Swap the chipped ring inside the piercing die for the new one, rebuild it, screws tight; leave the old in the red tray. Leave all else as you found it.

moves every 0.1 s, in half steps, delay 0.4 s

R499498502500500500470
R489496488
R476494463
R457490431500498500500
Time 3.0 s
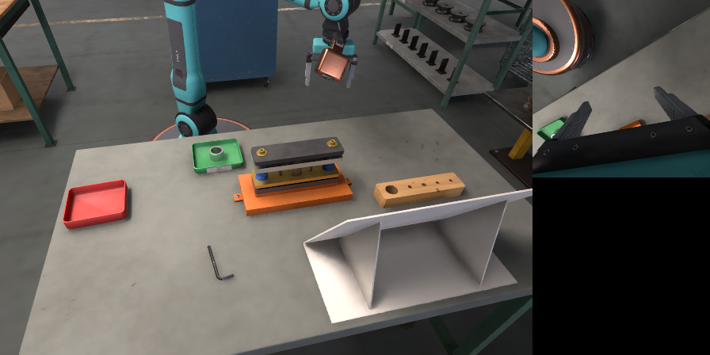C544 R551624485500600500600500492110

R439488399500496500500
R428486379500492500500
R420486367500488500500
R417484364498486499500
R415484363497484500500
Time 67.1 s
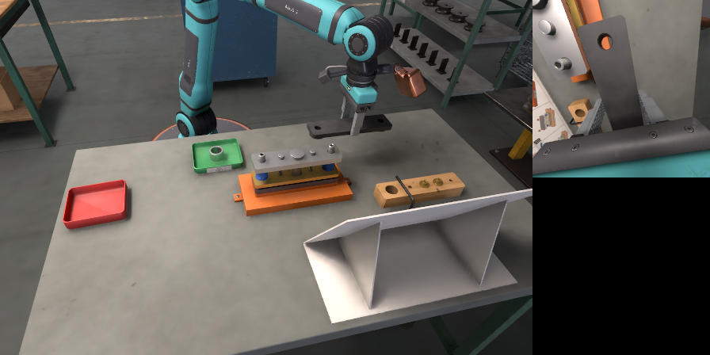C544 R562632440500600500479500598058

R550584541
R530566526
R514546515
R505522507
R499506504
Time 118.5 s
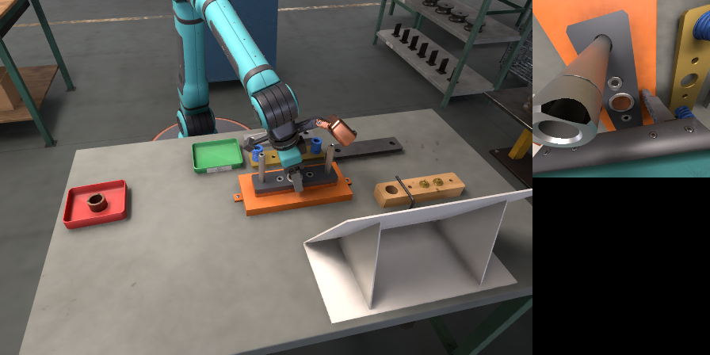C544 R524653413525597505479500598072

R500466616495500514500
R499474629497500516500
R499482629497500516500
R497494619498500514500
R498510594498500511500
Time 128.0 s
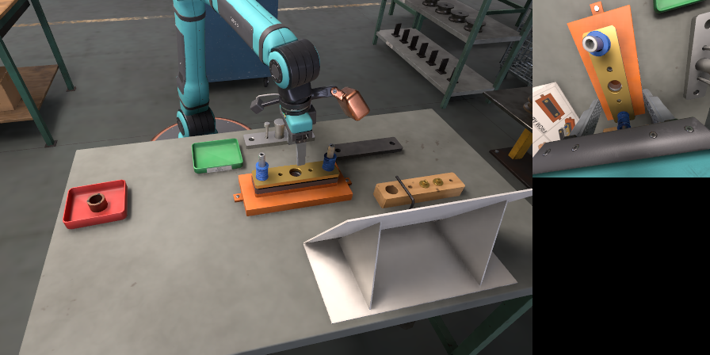C544 R524633418509600502479500598072

R481520653499500507500
R482524646
R484530632500500506500
R486542599
R490548563
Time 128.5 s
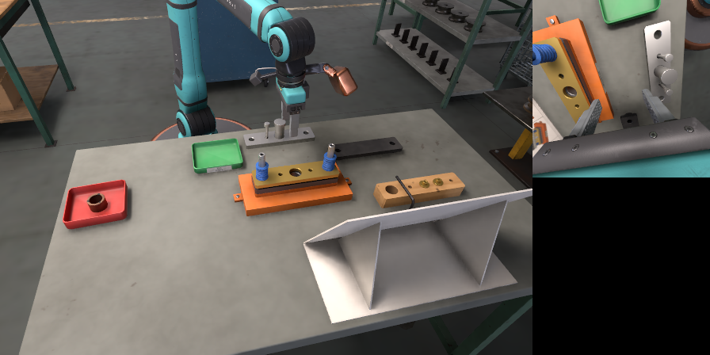C544 R521633446504600500479500598072

R495540533
R498524514500500500500
hold
hold
hold
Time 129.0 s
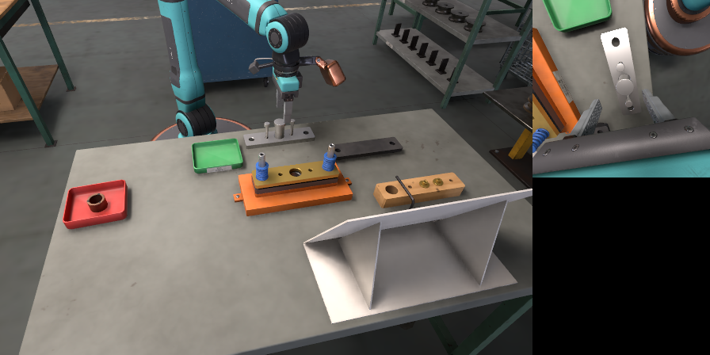C544 R518640468500600500479500598072

R496500502
R492516501
R484534500
R484554500
R487566499
R494572500
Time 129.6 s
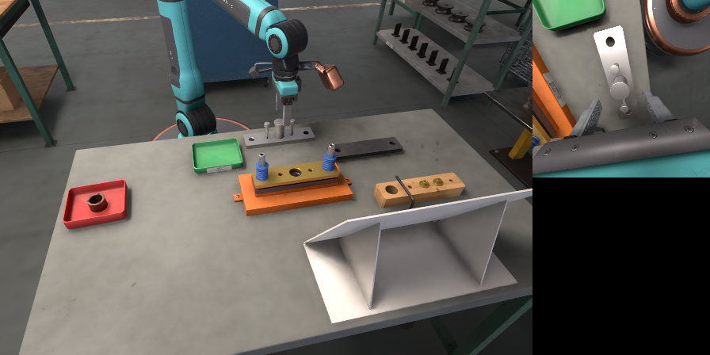C544 R518643470500600500479500598072

R497572500
R499566502
R499554502
R497536503
hold
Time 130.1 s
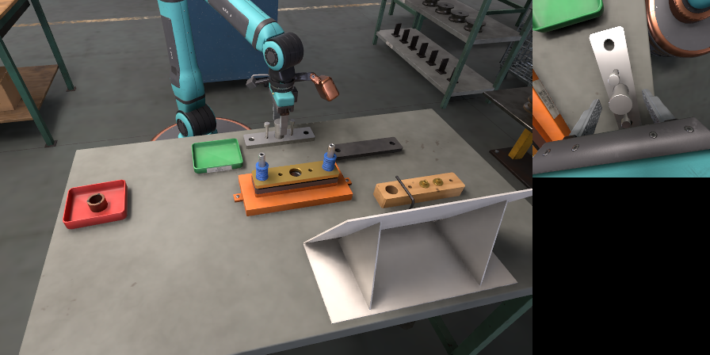C544 R516653470500600500479500598072

hold
hold
hold
R499496502500500500460
R499496502500500500460
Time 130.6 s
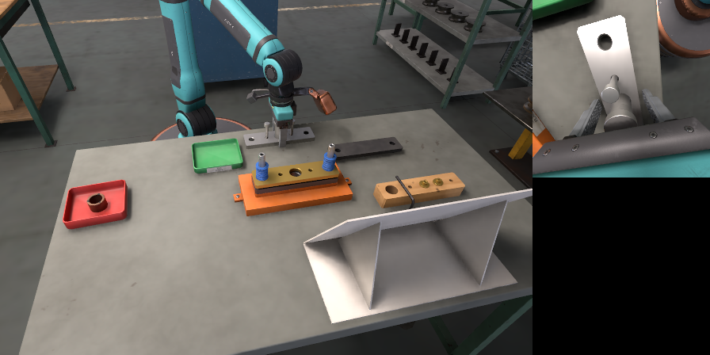C544 R516663470500600500479500598072

R499496502500500500460
R499496502500500500490
R499496502500500500490
R499498502500500500490
hold
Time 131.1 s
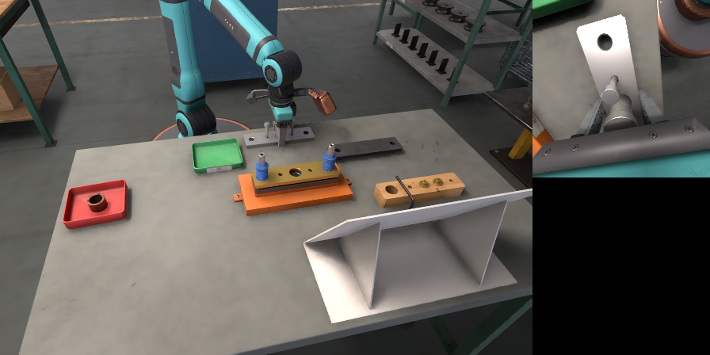C544 R516663470500600500479500598057

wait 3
R499484502
R499470502
R499450502
R499430502
R499430502
R499430502
R500434500
R501430496
R503426476
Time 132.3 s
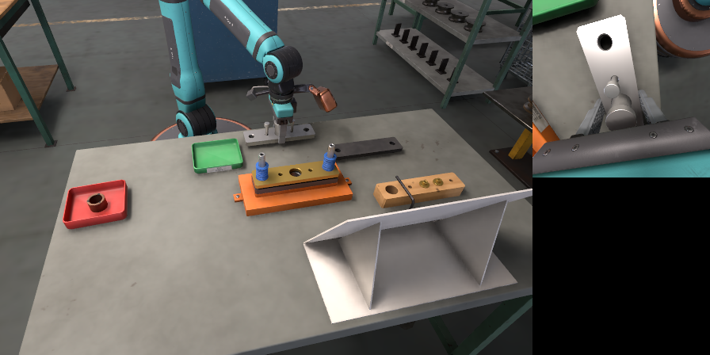C544 R516659470500600500479500598058

R505416451
R511416417
R515414391
R518418373
R519420363
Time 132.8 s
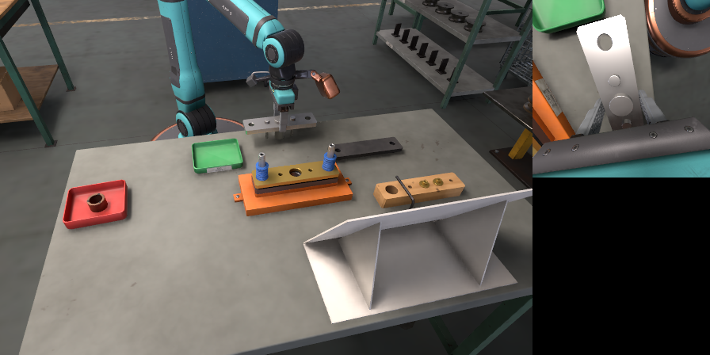C544 R516648469500600500479500598058

R519422360
R519422360
R519422363
R519424365
R517436377
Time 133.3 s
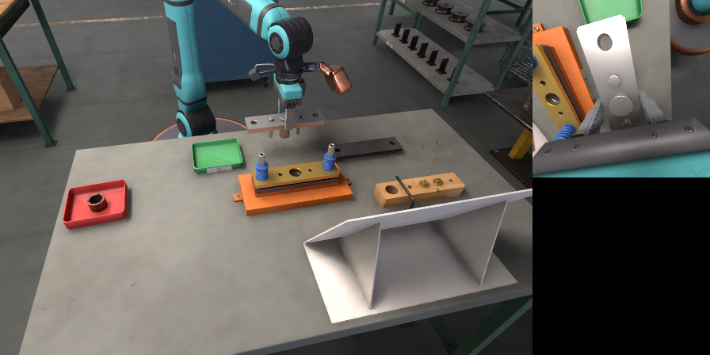C544 R519634449500600500479500598058

R515454394
R509486426
R504510456
R500516482
hold
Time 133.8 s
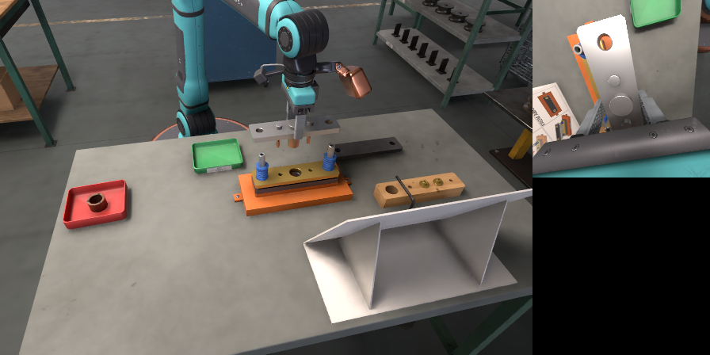C544 R523622423500600500479500598058

hold
hold
hold
R497498503
R497508503
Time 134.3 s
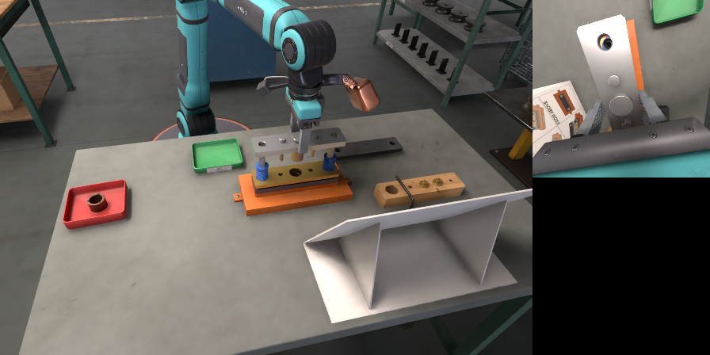C544 R524624413500600500479500598058

R497518503
R497522503
R497528503
R499534502
R499532502
R497526503
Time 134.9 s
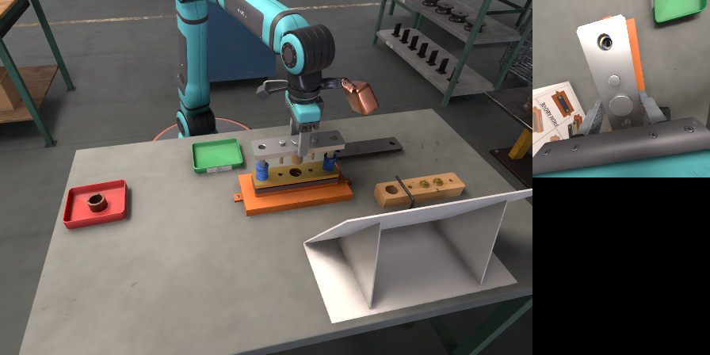C544 R524626413500600500479500598058

R497512503
hold
hold
hold
R499498502500500500514
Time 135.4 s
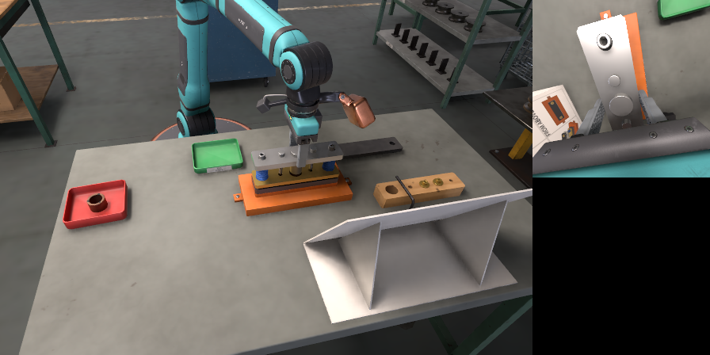C544 R524634413500600500479500598058

hold
hold
hold
R499498502
R500474503
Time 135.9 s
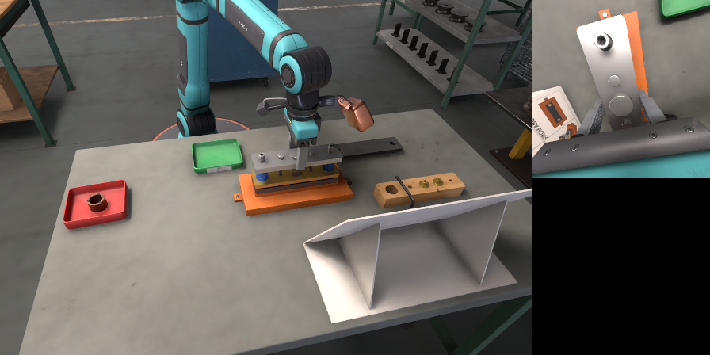C544 R524636413500600500479500598061

R505450507
R524432521
R548430539
R579440561
R603454576
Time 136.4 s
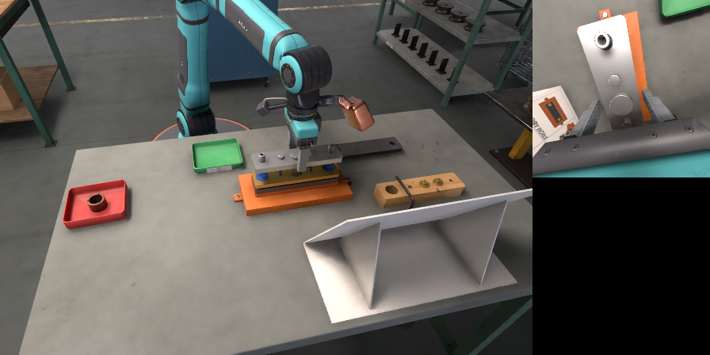C544 R524635413500600500479500598072

R615476587
R620498588
R618526587
R614550586
R611566583
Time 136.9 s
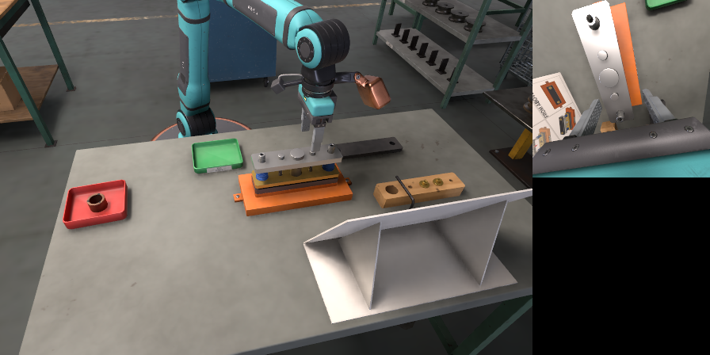C544 R534624420500600500479500598072

R609574582
R609578582
R608580580
R603580579
R594582571
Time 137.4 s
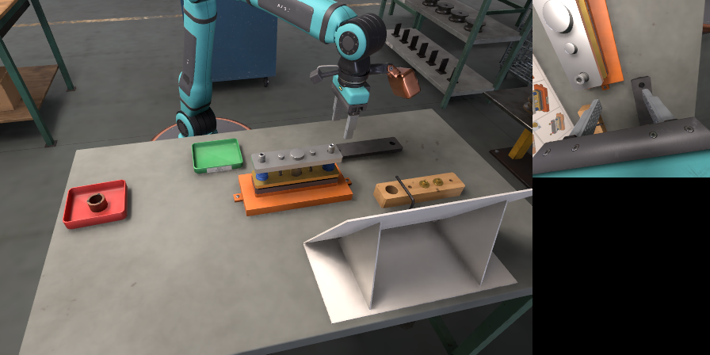C544 R556629436499600500479500598072

R571580556
R545572537
R521552518
hold
hold
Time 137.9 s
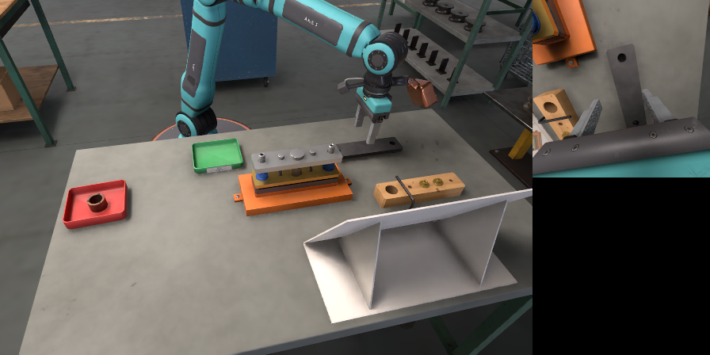C544 R577644450499600500479500598072

hold
hold
R492512501
R484526500
R483534498
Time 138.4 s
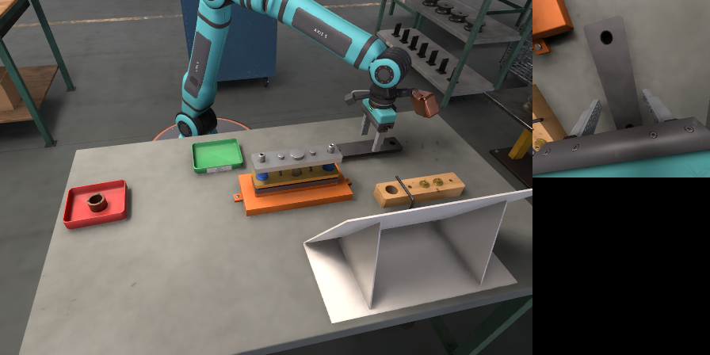C544 R583654455499600500479500598072

R487534499
hold
hold
hold
hold
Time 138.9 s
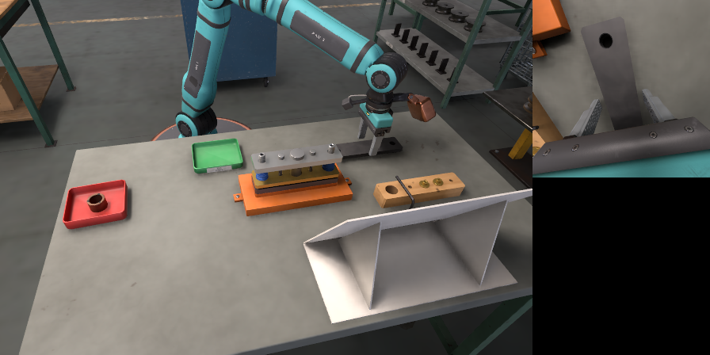C544 R581658454500600500479500598072

R499498502
hold
R499498502500500500460
R499498502500500500460
R499498502498500499460
hold
R497496503498500499460
R499496502500500500490
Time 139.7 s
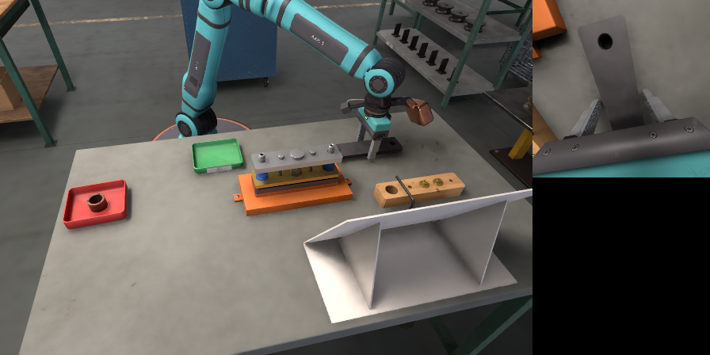C544 R581661454500600500479500598072

R499496502500500500490
R499496502500500500490
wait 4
R499484502
R497470500
R488444495
R473416485
R450396469498500499500
R432382454
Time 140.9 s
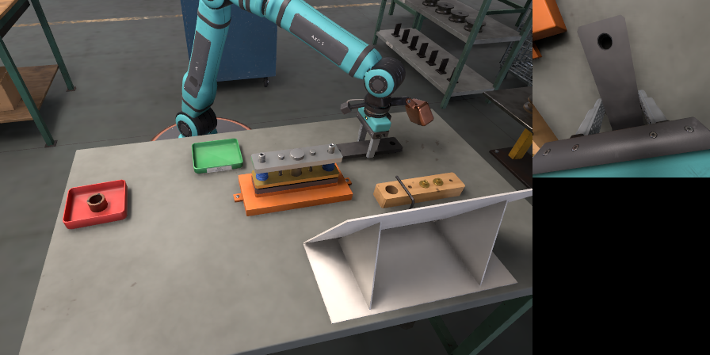C544 R581661454500600500479500598058

R416382441
R409382437
R406386434
R405390433
R402394430
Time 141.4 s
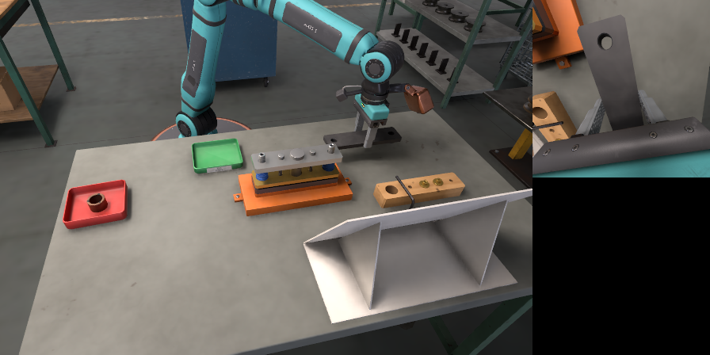C544 R574646449500600500479500598058

R397402426
R390418423
R384438417
R381454415
R379468416
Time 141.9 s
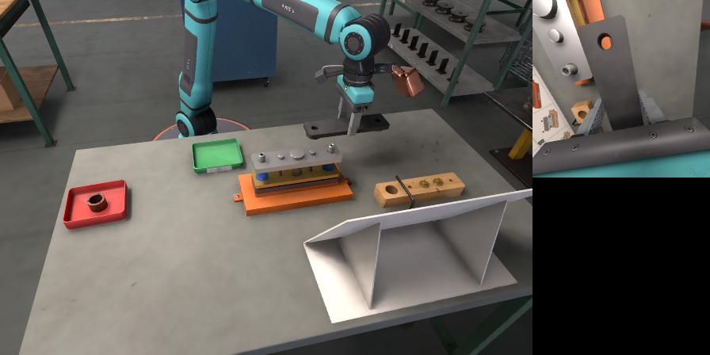C544 R556627436500600500479500598058

R390480423
R406494434
R433514455
R460528473
R481526489
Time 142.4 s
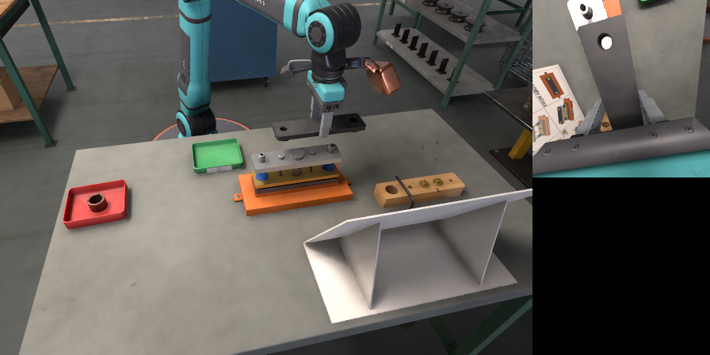C544 R535618421500600500479500598058

hold
hold
hold
hold
R497496503
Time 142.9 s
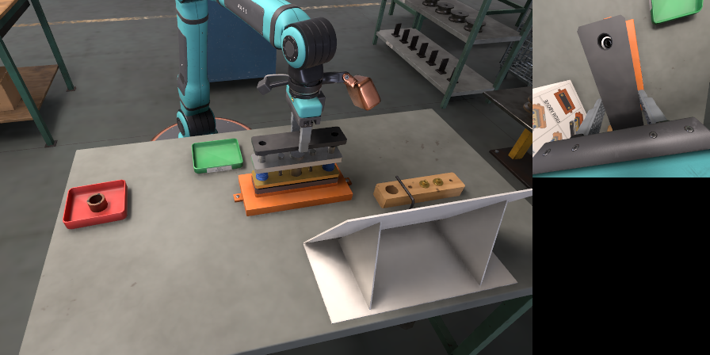C544 R525623413500600500479500598058

R497502503
R497512503
R497516503
R499520502
R499518502
R499510502
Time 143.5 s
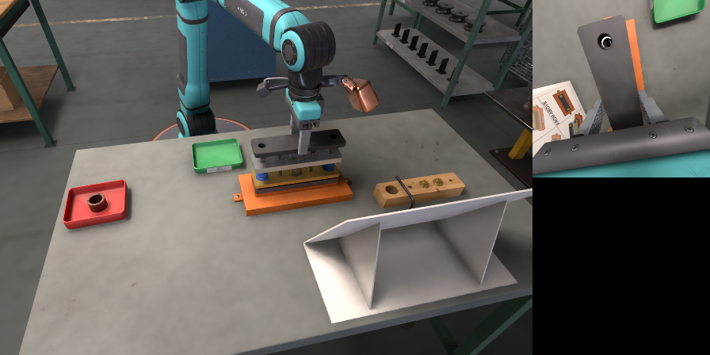C544 R524624413500600500479500598058

hold
hold
hold
hold
R497498503500500500510
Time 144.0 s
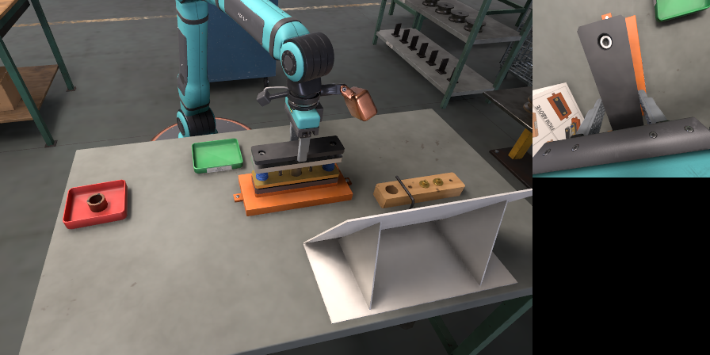C544 R524630413500600500479500598058

R497498503500500500508
hold
hold
R499488502
R499464502
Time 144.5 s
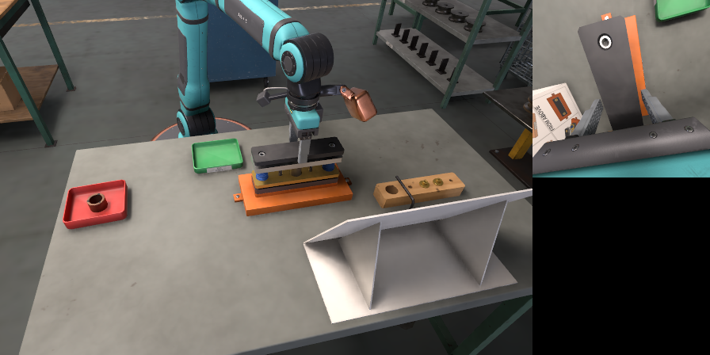C544 R524629413500600500479500598067

R513444501
R537436500
R572446499
R606464500
R630482499
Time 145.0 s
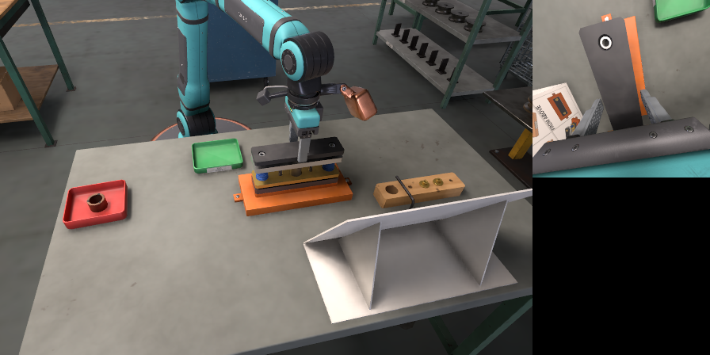C544 R524628413500600500479500598066

R642492499
R646506500
R644522498
R642538499
R639550499
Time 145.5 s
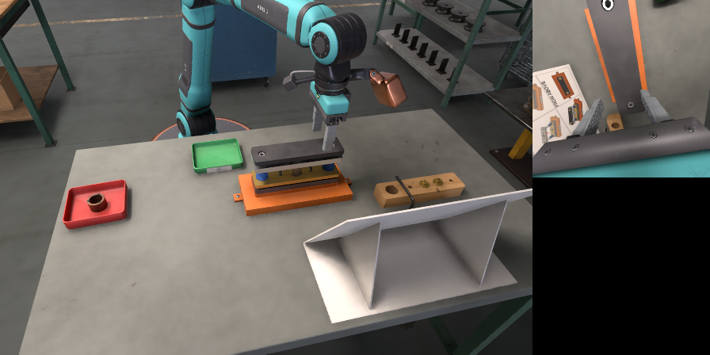C544 R540620412499600500479500598066

R639556499
R639558499
R639558499
R638558500
R636558499
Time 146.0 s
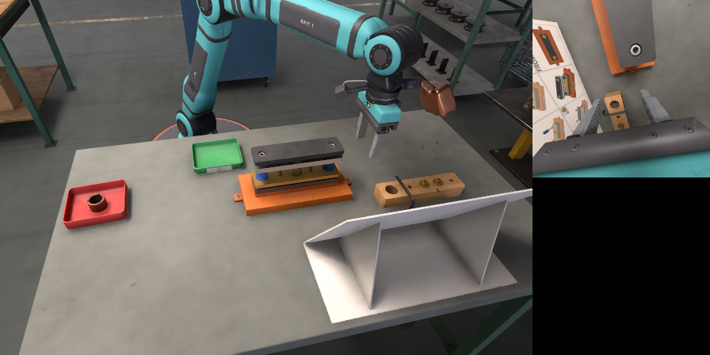C544 R568626412499600500479500598066

R633558499
R618562499
R592572501
R560574502
R531568503
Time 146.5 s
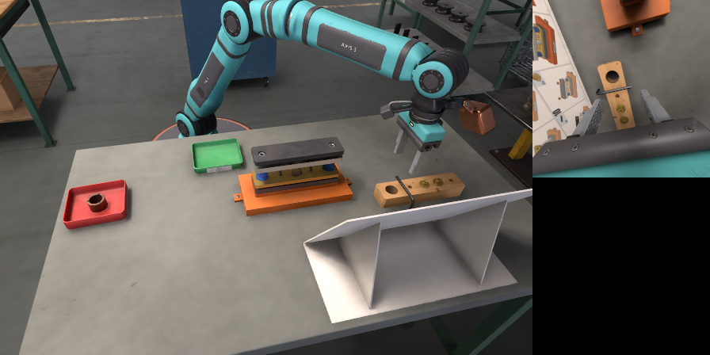C544 R594637411499600500479500598066

R511552502
hold
R499512502
hold
hold
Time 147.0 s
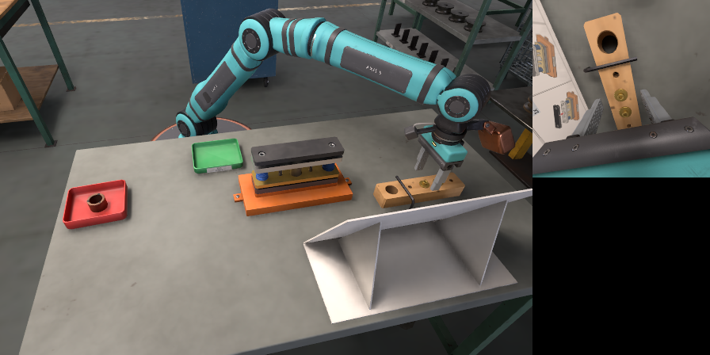C544 R609651411499600500479500598066

hold
R499496502500500500460
R499496502500500500460
R499496502500500500460
R499496502500500500464
hold
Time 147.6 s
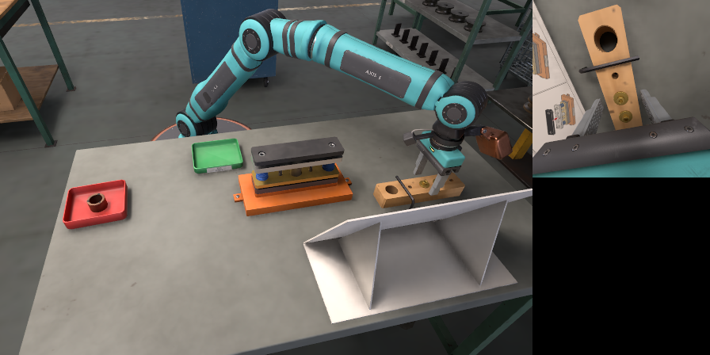C544 R609654411500600500479500598066

hold
hold
hold
R497476503
R492452503498498499500
R467430501498492499500
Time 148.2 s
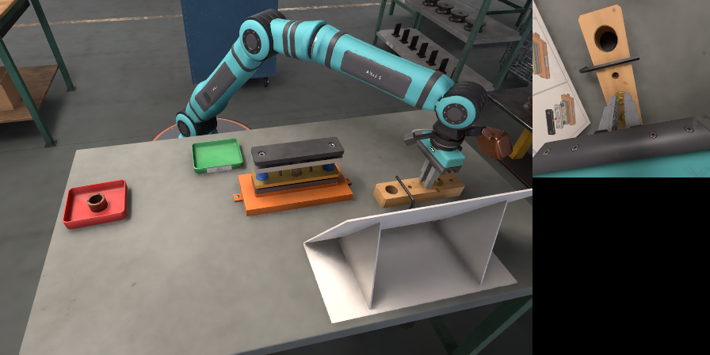C544 R609654411500600500479500598012

R439420500498484499500
R403422498500470500500
R381426500500458500500
R367428501500448500500
R360432500500442500500
R357434500502440501500
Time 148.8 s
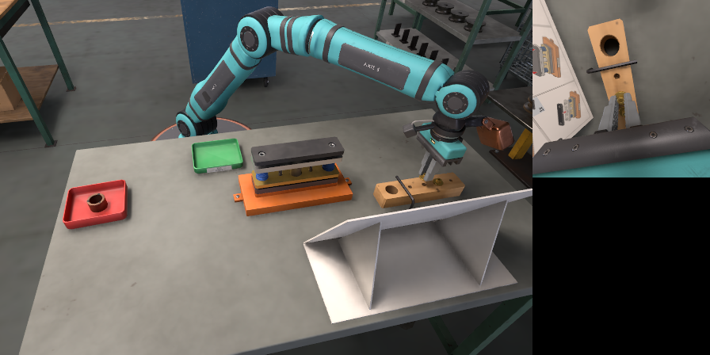C544 R606646411500600499476501597012

R357434500502438501500
R357434500502440501500
R357434500500442500500
R355438499499438502500
R354444500499436502500
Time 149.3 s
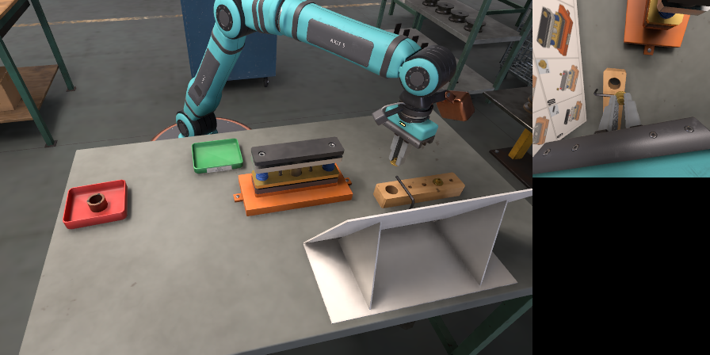C544 R582633410501600499446501584012

R350458499500434503500
R347470499500436503500
R345482498500438503500
R344488499500440503500
R344490499500440500500
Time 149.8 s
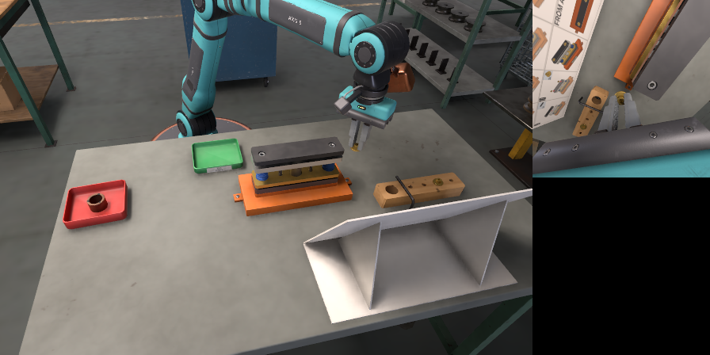C544 R556622410501600500417501556012

R344492499500442500500
R352498499500450500500
R368506499500460503500
R402522500500474503500
R439536500500484503500
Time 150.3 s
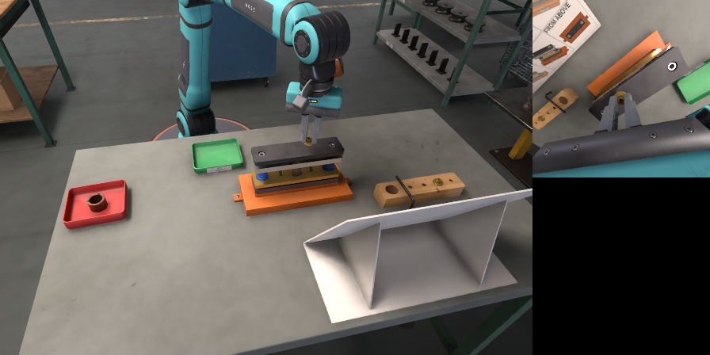C544 R527618409500600500402500518012

R469532499
hold
hold
R497500503
hold
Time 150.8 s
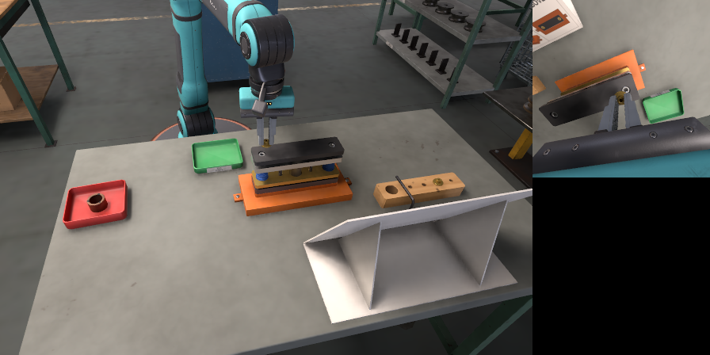C544 R504620409501600500400501492012

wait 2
R497502503
R497506503
R497508503
R499506502500502500500
R499504502500516500500
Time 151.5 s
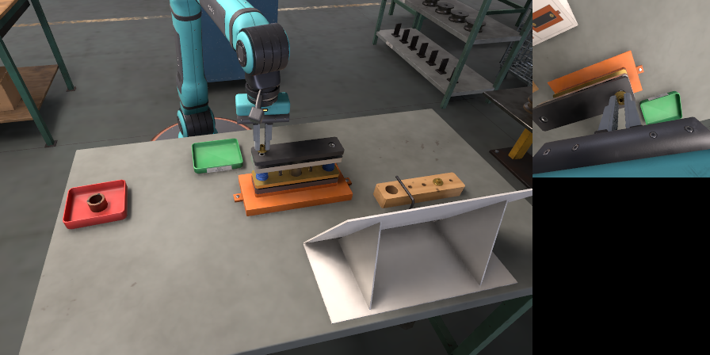C544 R503623409500600500400500491012

R499500502500538500500
R499500502500572500500
R499500502500604500500
R499500502500626500500
R499500502498636499500
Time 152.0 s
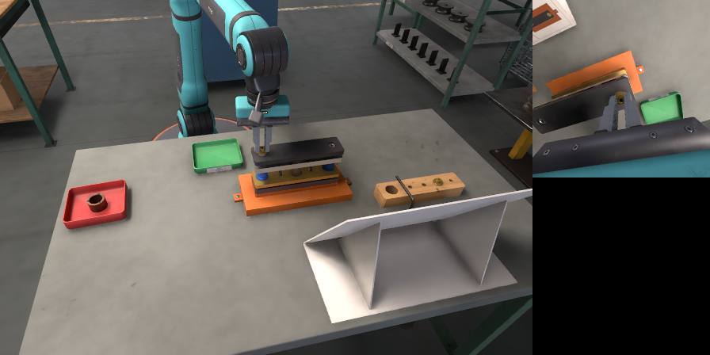C544 R503625409500600500400500492012

R499500502498640499500
R499500502498642499500
R499500502500642500500
R499500502500642500500
R499500502500642500500
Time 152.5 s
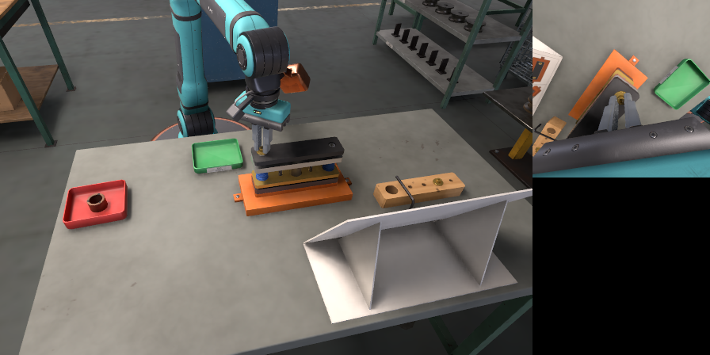C544 R503625409500600500415500552012

R499500502499644502500
R499500502499644502500
R497500500499644502500
R496500502498642499500
R496500502497642500500
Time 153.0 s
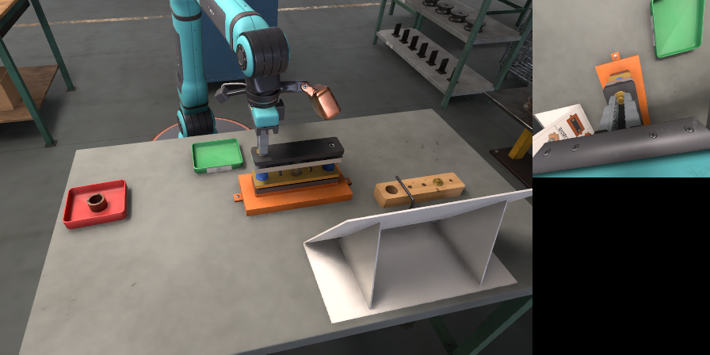C544 R503625408500600501490499600012

R496500502499642502500
R497498503499636502500
R497496503500602500500
R497492503
hold
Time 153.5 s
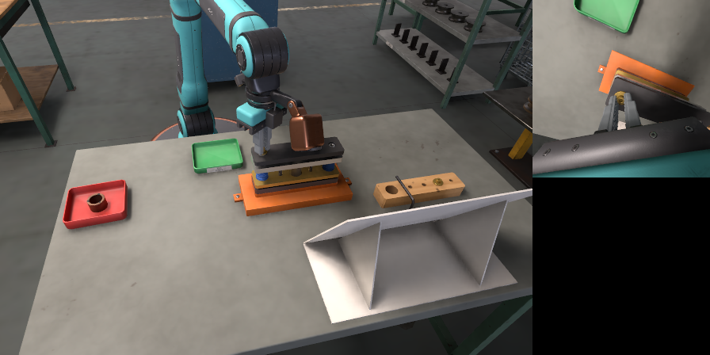C544 R503625408501600500575499567012

hold
hold
hold
hold
R497496503
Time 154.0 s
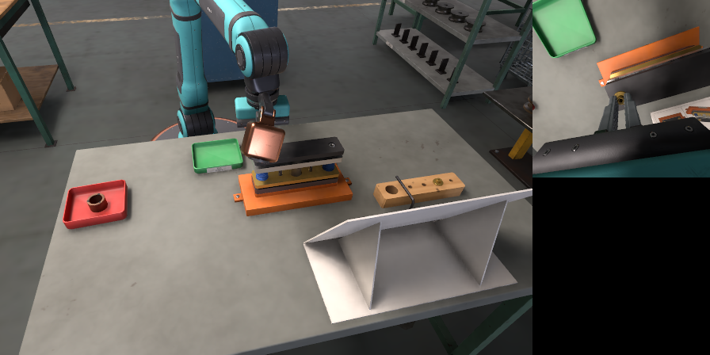C544 R503625408501600500599499511012

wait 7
R499498502500500500512
hold
R499498502
hold
hold
hold
